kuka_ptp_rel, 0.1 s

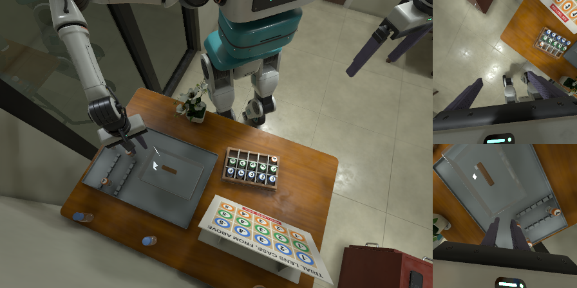R joints 38 105 -65 103 -83 62 -5, 286 -565 100, 0 1 -100, 7 -100 -1, 32. L joints 106 32 -74 97 -72 112 -109, 420 133 379, 0 0 -100, 0 -100 0, 128. Torso joints 366. Base. Camera 652 -419 852, -34 15 -93, 38 93 1

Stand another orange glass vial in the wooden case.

R: PTP_REL {A1 -0.25, A2 0.30, A3 -1.58, A4 -2.66, A5 1.75, A6 -1.27, A7 -3.68}
